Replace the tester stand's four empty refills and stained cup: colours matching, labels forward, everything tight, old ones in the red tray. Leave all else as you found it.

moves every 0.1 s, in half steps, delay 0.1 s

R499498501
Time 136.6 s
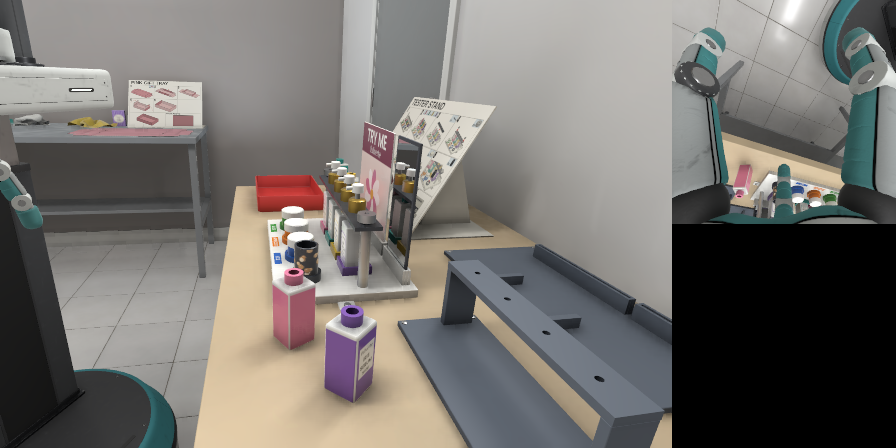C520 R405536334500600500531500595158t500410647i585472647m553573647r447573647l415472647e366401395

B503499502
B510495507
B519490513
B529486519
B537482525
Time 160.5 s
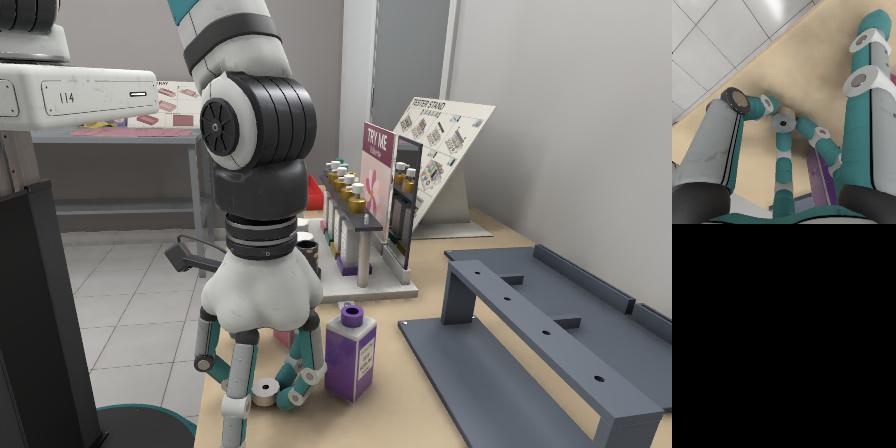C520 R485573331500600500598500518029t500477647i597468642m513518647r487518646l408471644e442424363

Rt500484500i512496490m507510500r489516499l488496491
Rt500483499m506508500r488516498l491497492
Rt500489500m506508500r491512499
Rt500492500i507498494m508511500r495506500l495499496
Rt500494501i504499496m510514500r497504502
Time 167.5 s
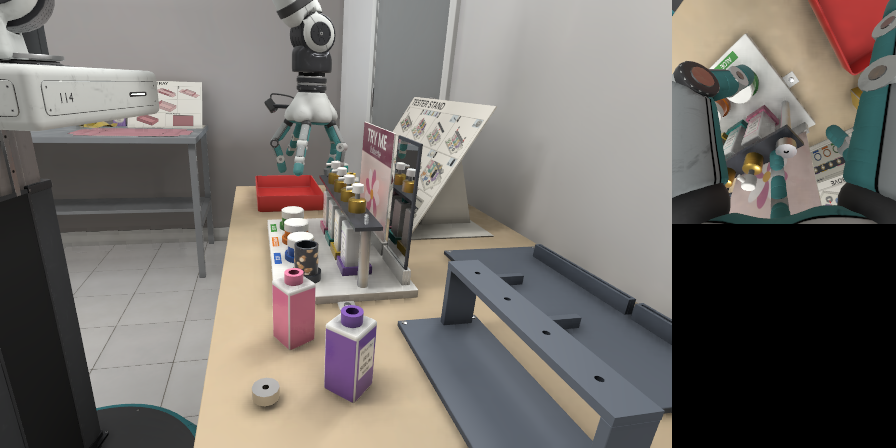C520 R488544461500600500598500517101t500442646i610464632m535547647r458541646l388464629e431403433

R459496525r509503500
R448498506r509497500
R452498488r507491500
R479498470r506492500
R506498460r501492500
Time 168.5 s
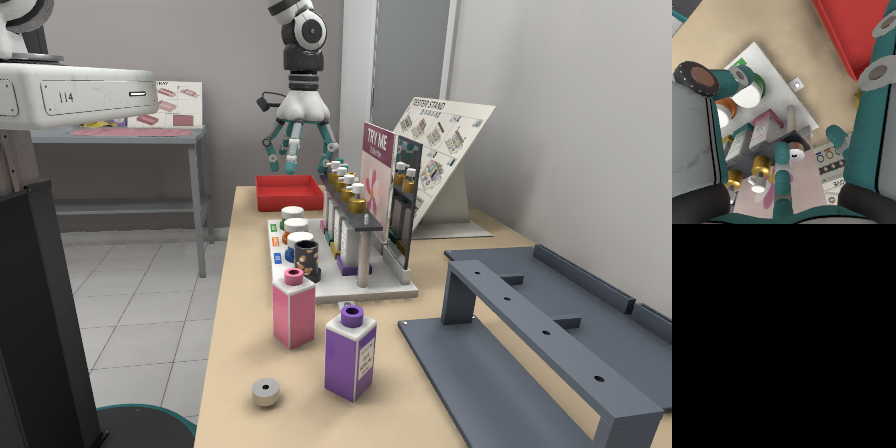C520 R485543460500600500598500518089t500442646i610464632m535547647r472531644l388464629e429401431

R510500538r491524502
R486498537r501523501
R463498528r509512500
R450498509r512501501
R450498491r515493501
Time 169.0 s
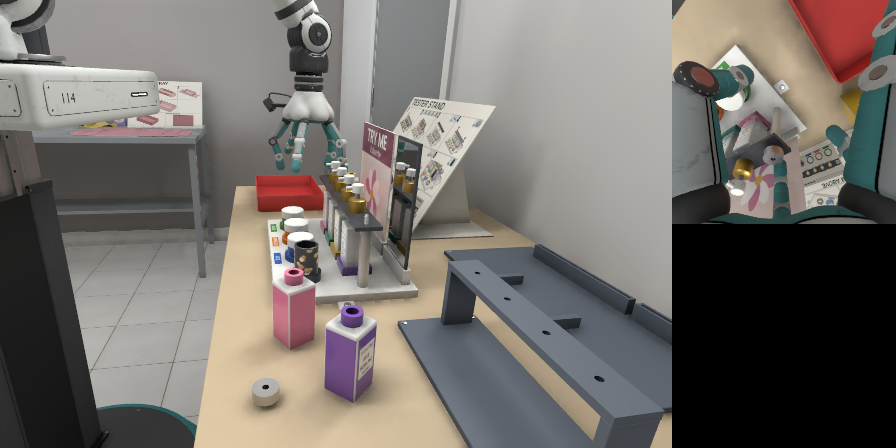C520 R485544467500600500598500518114t500442646i610464631m535547647r452562645l388464629e429402435

R473498472r514485502
R500498459r507482501
R523500460r500483501
R534502467r493489501
R528502480r486498502
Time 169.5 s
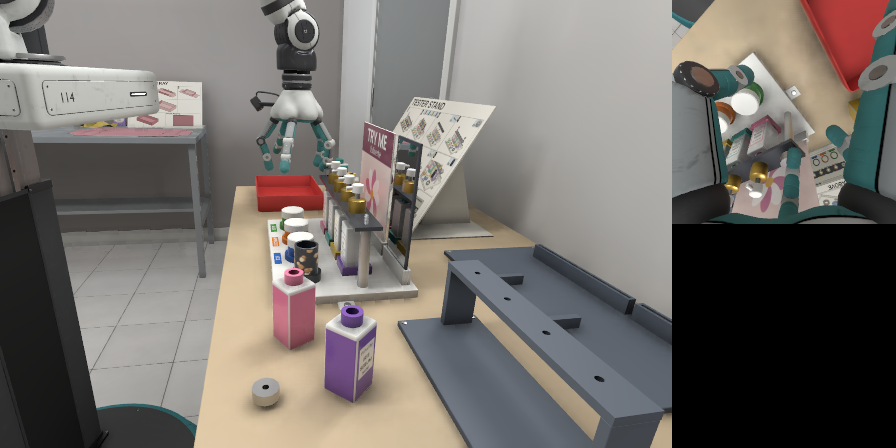C520 R482543462501600500598499520094t500442646i611464631m535547647r482546644l388464629e427400432

Rr481508504
Rr481516504
Rr483520503
Rr487519501
R504500503r492514500
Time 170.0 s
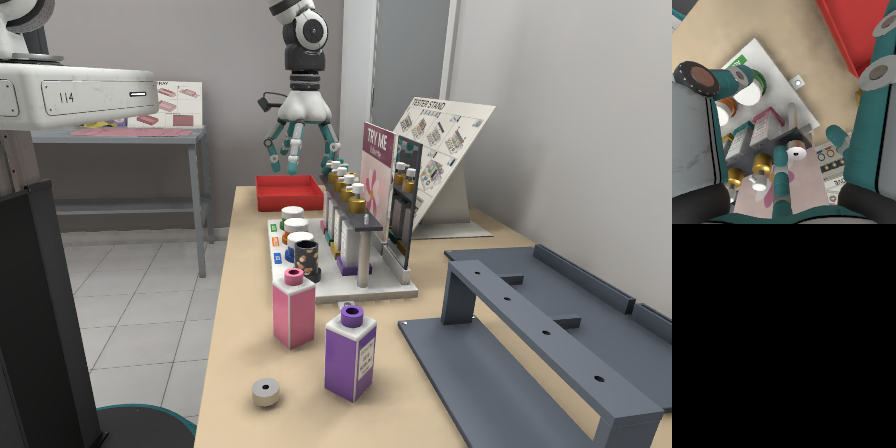C520 R485543459500600500598500518095t500442646i611464631m535547647r467538646l388464629e429401431

R512498509r500506500
R519498517r506497500
R513498527r508494500
R497498531r506494500
R474498528r505495500
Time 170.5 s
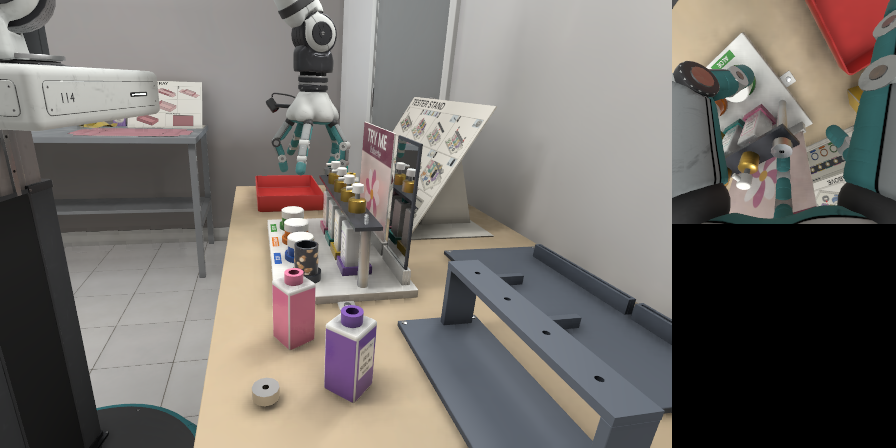C520 R489544462500600500598500518105t500442646i611464631m535547647r461552647l388464629e431403433

R456498520
R449496503r504492499
R456498486r502491499
R483498469r500496500
R508498461r499501500
